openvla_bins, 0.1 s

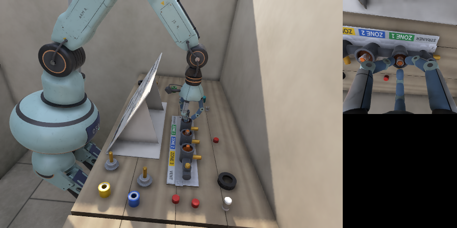R 69 10 823, -8 84 53, 45 -44 77, 26, tips 0 -21 146, 19 11 146, -18 11 146. Base. Camera 521, 8 -84 -53

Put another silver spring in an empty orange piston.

133 120 132 128 128 128 71 128 128 128 127 127 128 128 128 128 128 128 128
